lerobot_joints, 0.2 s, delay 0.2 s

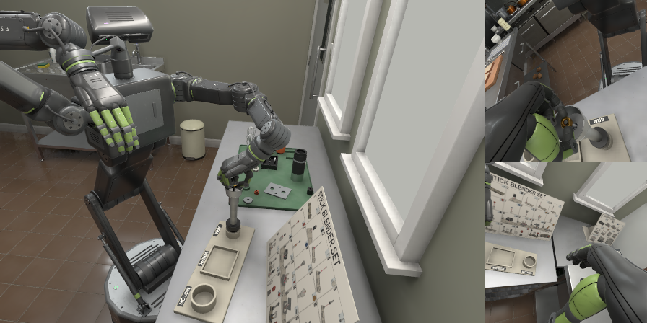R joints 3 137 28 116 120 -62 44, 392 -245 442, 0 0 -100, 100 0 0, 96, tips 15 -12 123, 21 106 124, 4 106 125, -13 107 122, -28 104 102. L joints 95 9 -97 49 135 -97 -99, 498 29 208, -4 3 -100, 78 63 -1, 6, tips 18 -31 107, 18 -60 108, 6 -44 67, -10 -42 59, -22 -41 54. Torso joints 445. Base. Camera 953 -516 721, -53 68 -51, 78 63 3
{"right_j1.pos": 2.6, "right_j2.pos": 136.7, "right_j3.pos": 28.4, "right_j4.pos": 116.3, "right_j5.pos": 119.7, "right_j6.pos": -61.9, "right_j7.pos": 44.2, "right_grip.pos": 100, "right_thumb_x.pos": 14.9, "right_thumb_y.pos": -12.0, "right_thumb_z.pos": 123.1, "right_index_x.pos": 21.1, "right_index_y.pos": 105.6, "right_index_z.pos": 124.2, "right_middle_x.pos": 3.9, "right_middle_y.pos": 106.3, "right_middle_z.pos": 125.3, "right_ring_x.pos": -12.5, "right_ring_y.pos": 106.7, "right_ring_z.pos": 121.6, "right_little_x.pos": -28.2, "right_little_y.pos": 104.3, "right_little_z.pos": 102.2, "left_j1.pos": 95.1, "left_j2.pos": 9.2, "left_j3.pos": -97.4, "left_j4.pos": 49.4, "left_j5.pos": 134.7, "left_j6.pos": -97.5, "left_j7.pos": -98.7, "left_grip.pos": 6, "left_thumb_x.pos": 17.8, "left_thumb_y.pos": -30.9, "left_thumb_z.pos": 107.0, "left_index_x.pos": 18.3, "left_index_y.pos": -60.2, "left_index_z.pos": 108.1, "left_middle_x.pos": 6.5, "left_middle_y.pos": -43.8, "left_middle_z.pos": 66.6, "left_ring_x.pos": -10.1, "left_ring_y.pos": -42.0, "left_ring_z.pos": 58.8, "left_little_x.pos": -21.7, "left_little_y.pos": -40.9, "left_little_z.pos": 53.6, "t1.pos": 444.7, "forward.pos": 0.0, "left.pos": 0.0, "turn_left.pos": 0.0}

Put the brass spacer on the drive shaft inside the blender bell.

{"right_j1.pos": 2.6, "right_j2.pos": 136.7, "right_j3.pos": 28.4, "right_j4.pos": 116.3, "right_j5.pos": 119.7, "right_j6.pos": -61.9, "right_j7.pos": 44.2, "right_grip.pos": 100, "right_thumb_x.pos": 14.9, "right_thumb_y.pos": -12.0, "right_thumb_z.pos": 123.1, "right_index_x.pos": 21.1, "right_index_y.pos": 105.6, "right_index_z.pos": 124.3, "right_middle_x.pos": 3.9, "right_middle_y.pos": 106.3, "right_middle_z.pos": 125.3, "right_ring_x.pos": -12.6, "right_ring_y.pos": 106.7, "right_ring_z.pos": 121.6, "right_little_x.pos": -28.2, "right_little_y.pos": 104.3, "right_little_z.pos": 102.2, "left_j1.pos": 95.1, "left_j2.pos": 9.2, "left_j3.pos": -97.4, "left_j4.pos": 49.4, "left_j5.pos": 134.7, "left_j6.pos": -97.5, "left_j7.pos": -98.7, "left_grip.pos": 19, "left_thumb_x.pos": 17.3, "left_thumb_y.pos": -23.7, "left_thumb_z.pos": 107.0, "left_index_x.pos": 17.3, "left_index_y.pos": -69.1, "left_index_z.pos": 107.7, "left_middle_x.pos": 6.5, "left_middle_y.pos": -43.7, "left_middle_z.pos": 70.6, "left_ring_x.pos": -10.1, "left_ring_y.pos": -40.5, "left_ring_z.pos": 61.8, "left_little_x.pos": -21.7, "left_little_y.pos": -40.9, "left_little_z.pos": 56.1, "t1.pos": 444.7, "forward.pos": 0.0, "left.pos": 0.0, "turn_left.pos": 0.0}
